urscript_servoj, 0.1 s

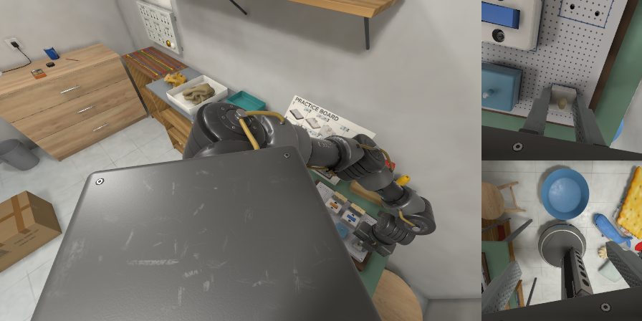R joints 167 60 -135 140 -83 40 -162, 310 -400 545, 0 0 -100, -64 -77 0, 110. L joints 64 13 -101 56 -62 -12 -12, 551 168 53, 0 1 -100, 56 -83 0, 29. Torso joints 933. Base. Head 80 52. Camera 64 74 822, 11 60 -79, 98 -17 0
servoj([2.9094, 1.0558, -2.3591, 2.4433, -1.4556, 0.7001, -2.8340]) # right
rq_move(0) # right
servoj([1.1217, 0.2198, -1.7627, 0.9813, -1.0889, -0.2116, -0.2169]) # left
rq_move(188) # left
set_torso([0.933])
set_base([0.000, 0.000, 0.0000])
set_head([1.3950, 0.9105])

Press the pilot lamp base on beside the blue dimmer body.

servoj([2.9112, 1.0576, -2.3591, 2.4462, -1.4560, 0.7001, -2.8324]) # right
servoj([1.1222, 0.2231, -1.7616, 0.9907, -1.0914, -0.2158, -0.2121]) # left
rq_move(253) # left
set_base([0.000, 0.000, 0.0006])
